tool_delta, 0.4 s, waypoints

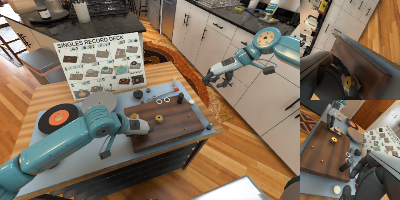R 270 388 417, 0 100 0, -99 0 13, 10, tips 17 29 106, 18 64 108, 6 43 74. L -45 497 258, -7 95 30, -98 -1 -19, 14, tips 18 -26 106, 18 -66 108, 6 -45 63. Base. Head -18 49. Camera 560, 0 75 66, 100 0 0

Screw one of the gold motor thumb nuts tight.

R505508501500500496509t499493500i499507500m500500500 L497501491500500500504t499503500i499496500m500502507 B500500500
